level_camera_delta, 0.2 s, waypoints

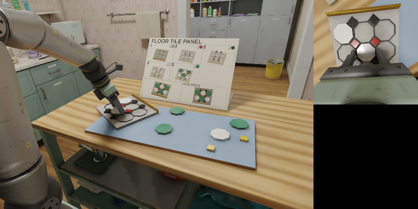R -185 365 717, 29 94 20, 57 0 -82, 63. Camera 411, -3 45 89, 100 7 0

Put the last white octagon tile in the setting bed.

R510485495499500501507
